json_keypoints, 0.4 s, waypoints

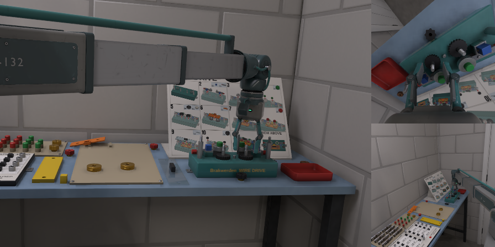R 589 -697 74, 0 0 -100, 50 86 0, 45. Base. Camera -416 -306 331, 96 -20 -19, -19 -98 6
{"arm": {"points": [588.9, -697.8, 194.1, 572.7, -725.5, 74.0, 605.4, -669.1, 74.2]}, "base": [0.0, 0.0, 0.000]}

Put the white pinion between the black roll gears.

{"arm": {"points": [612.4, -671.9, 258.0, 592.2, -691.5, 137.8, 633.2, -651.6, 138.1]}}
